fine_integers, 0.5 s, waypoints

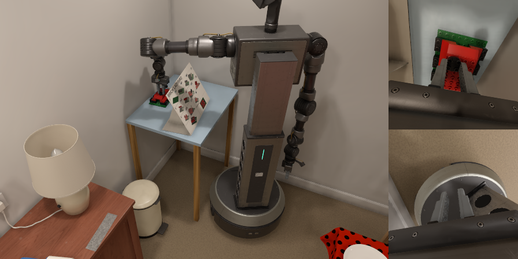R -71 -235 451, -16 0 -99, -89 43 14, 20. L 348 595 890, 0 0 -100, 41 91 0, 24. Base. Camera -1472 482 2042, 77 -5 -63, -6 -100 0
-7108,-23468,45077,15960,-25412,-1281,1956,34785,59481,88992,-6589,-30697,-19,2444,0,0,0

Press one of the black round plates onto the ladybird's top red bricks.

-7186,-23404,45082,15973,-25355,-1320,1956,34868,59435,88454,-6590,-30689,-25,1331,4,1,2
